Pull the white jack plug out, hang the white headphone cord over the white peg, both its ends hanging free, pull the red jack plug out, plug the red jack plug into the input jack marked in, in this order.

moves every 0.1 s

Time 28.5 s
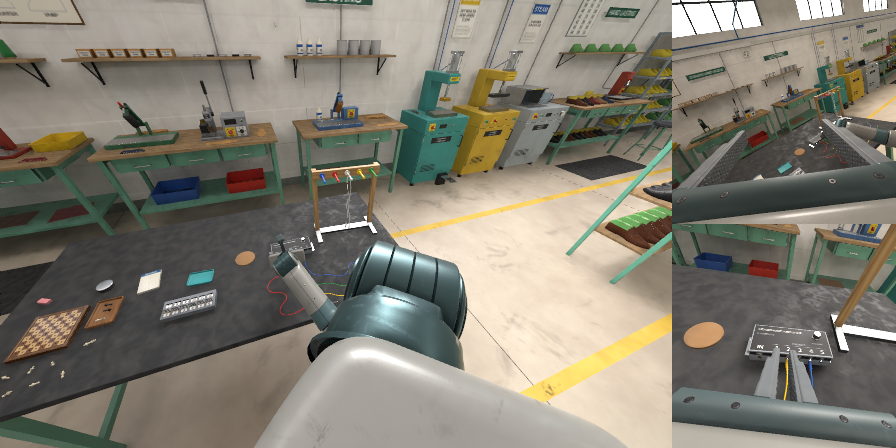C539 R447681425479558579596499526015e517659309 L371563257516507598597516483128e397629165

R489513502500492501500
hold
hold
hold
hold
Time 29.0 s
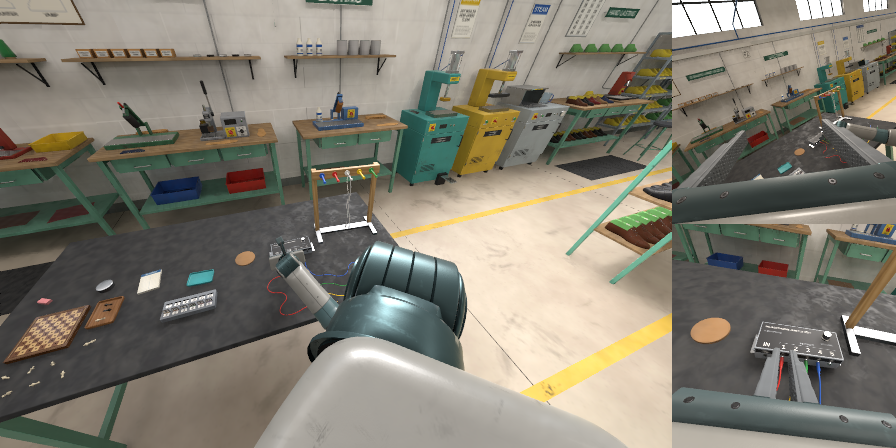C539 R445684425474557578595500531015e521659312 L371563257516507598597516483128e398629165

hold
hold
hold
R500499501
hold
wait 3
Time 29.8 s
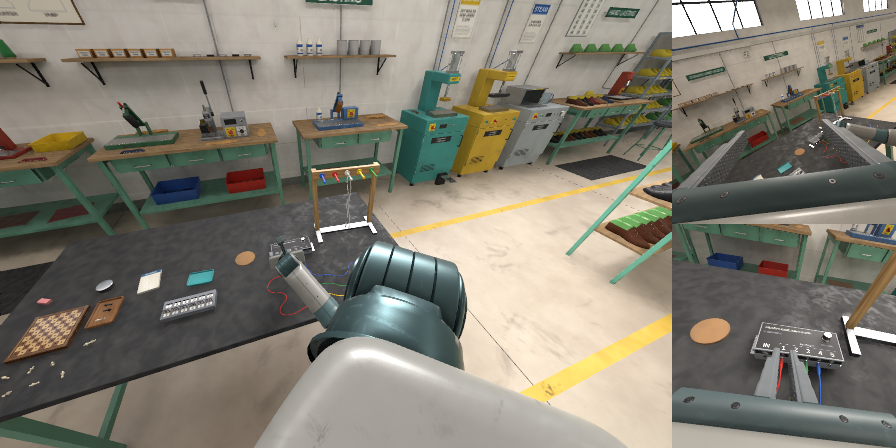C539 R445684426474557578595500531015e520659312 L371563257516507598597516483128e398629165

R501505500
R501511501
R500519503
R499522504
R498521506
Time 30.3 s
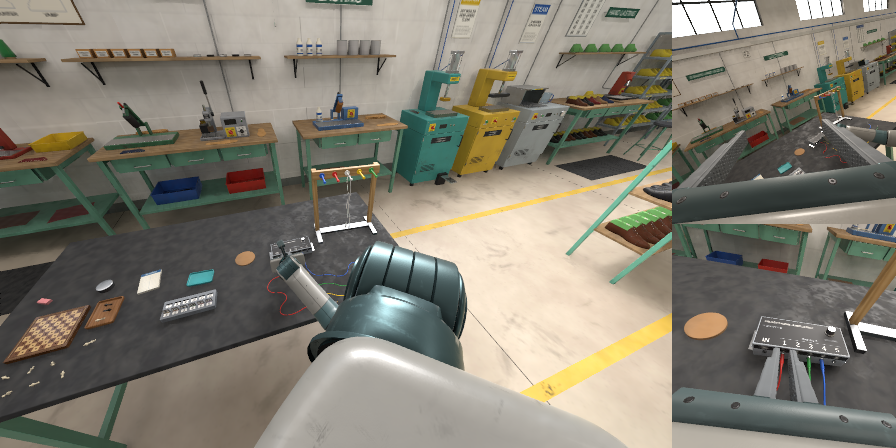C539 R445690427474557578595500531015e520659312 L371563257516507598597516483128e398629165

R498518506
R499515506
R499512505e493500502
R500508503e494500501
Re495500500
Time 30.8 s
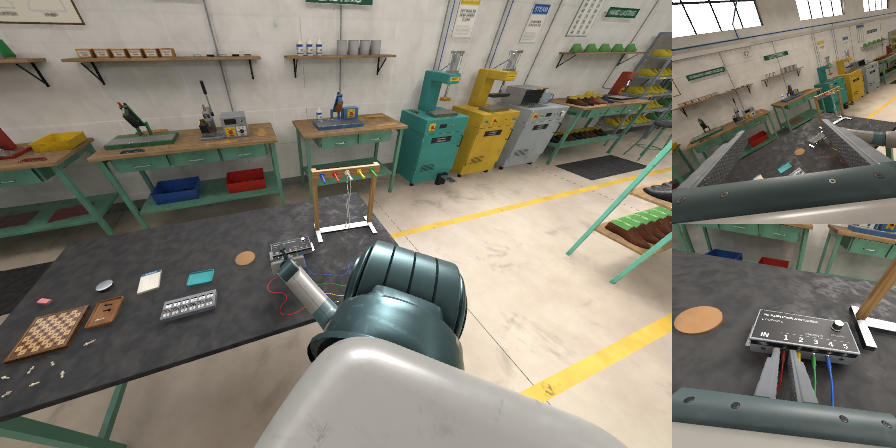C539 R444696429474557578595500531015e518658313 L371563257516507598597516483128e397629165

hold
R500498500500500500485
hold
hold
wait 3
R503498495
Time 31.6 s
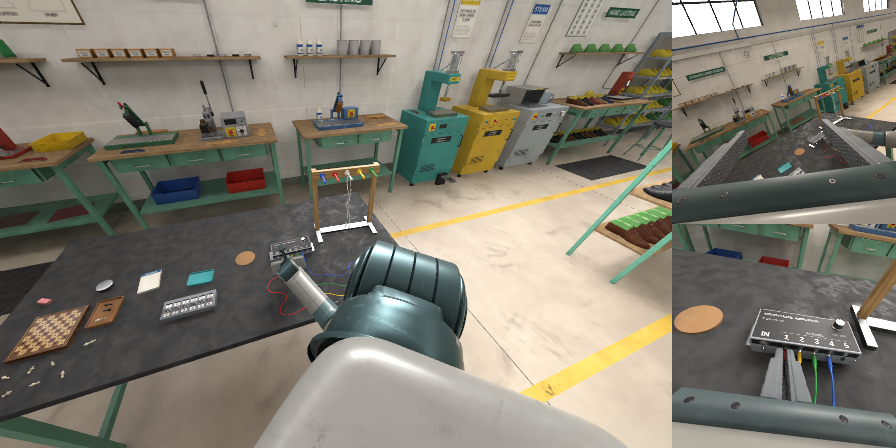C539 R444696429474558577595500532006e518658314 L371563257516507598597516483128e398629165

R505498489
R507498482
R507498476
R499498475
R487500479e487504484
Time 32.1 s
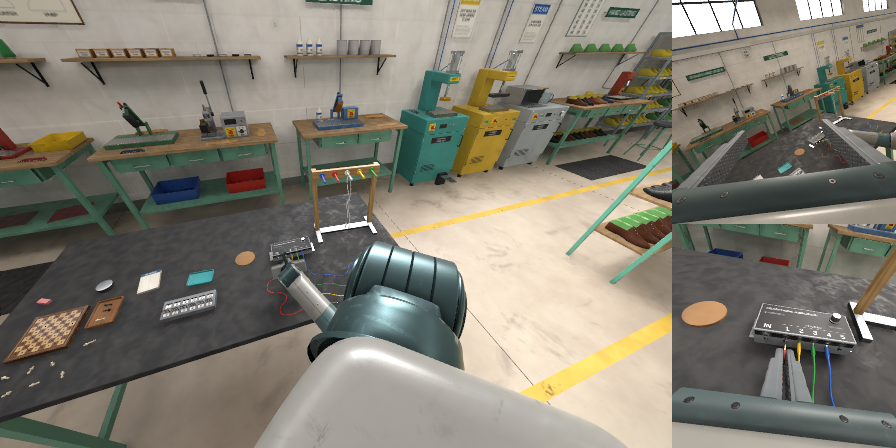C539 R445696423474557578595500531006e521660308 L371563257516507598597517483128e397629165

R479501488e478502491
R477501496e476500498
R483499504e481498505
R490498508
R496498507
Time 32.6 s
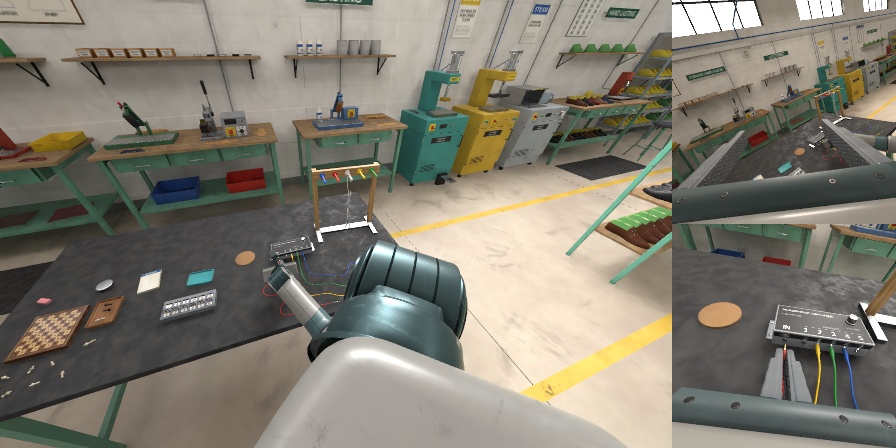C539 R438696421475557578595500531006e513660307 L371563257516507598597516483128e398629165

hold
hold
hold
hold
R500499501
R499500502
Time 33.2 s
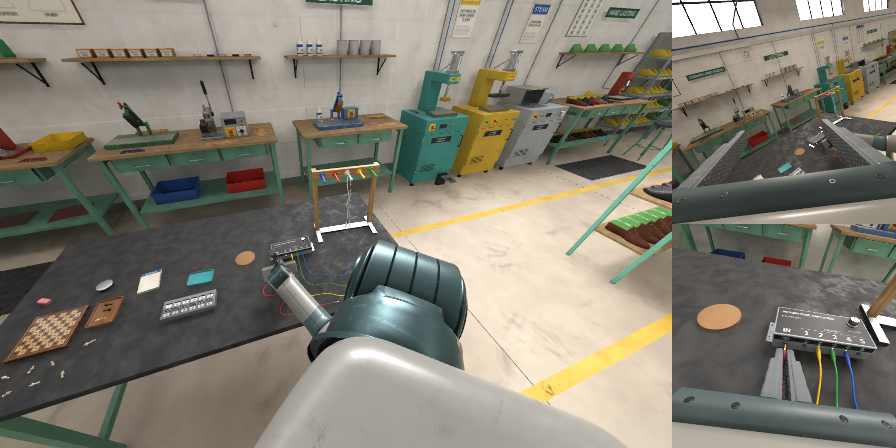C539 R437696422474557578595500531006e513659308 L371563257516507598597516483128e398629165

R498500504
R498499505
R498499506
R499499505
R498499506
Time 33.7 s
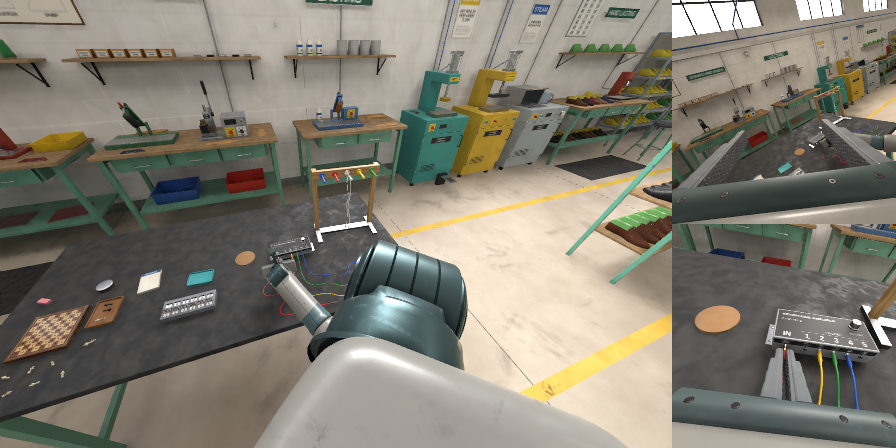C539 R436696425475558578595500531006e511659310 L371563257516507598597516483128e397629165

R498499507
R498499507
R498499507
R498499508
R498499509
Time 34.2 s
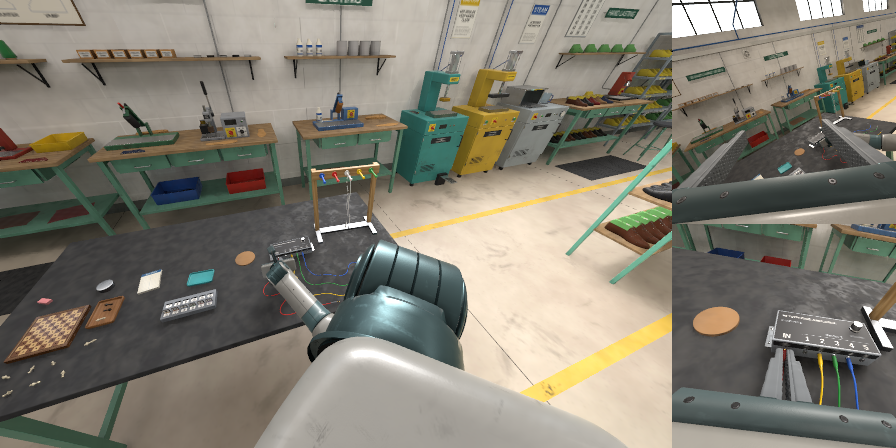C539 R435696427475558577595500531006e510658312 L371563257516507598597516483128e397629166

R498499508
R501500500500500500500
hold
R500499500
hold
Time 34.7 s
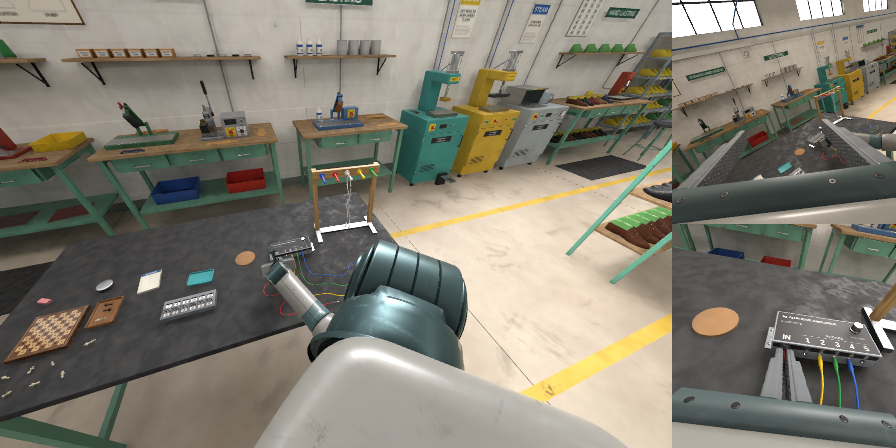C539 R435696426475558578595500531006e511658312 L371563257516507598597516483128e397629165

hold
R500499501
hold
R500499500
hold
R501499499
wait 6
R501499498
hold
hold
R501499498500500500510
